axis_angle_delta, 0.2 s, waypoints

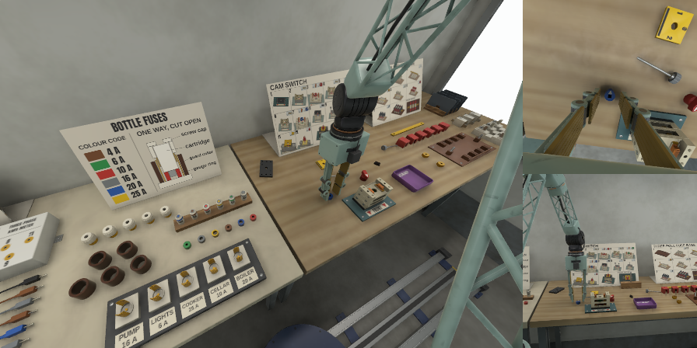R 565 148 41, -9 -10 -99, 73 -69 0, 45. Base. Camera 55 238 602, 65 24 -72, 35 -94 0

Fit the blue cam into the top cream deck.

position: 0.0 0.0 -0.8; rotation: 0.29 -0.96 0.01 0.2
base: 0.0 0.0 0.0
